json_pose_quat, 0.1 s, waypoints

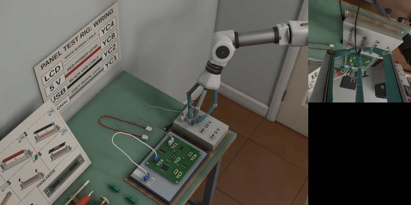R 508 -220 80, 8 47 -88, -93 35 11, 23, tips 0 -18 200, 16 9 200, -16 9 200. Base. Camera 172 761 1437, 29 -56 -78, -89 -46 0
{"arm": {"position": [0.508, -0.220, 0.080], "rotation": [0.166, -0.540, 0.805, 0.178], "gripper": 0.023, "thumb": [0.000, -0.018, 0.200], "index": [0.016, 0.009, 0.200], "middle": [-0.016, 0.009, 0.200]}, "base": [0.000, 0.000, 0.000]}

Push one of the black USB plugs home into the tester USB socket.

{"arm": {"rotation": [0.170, -0.549, 0.797, 0.186], "gripper": 0.024}}
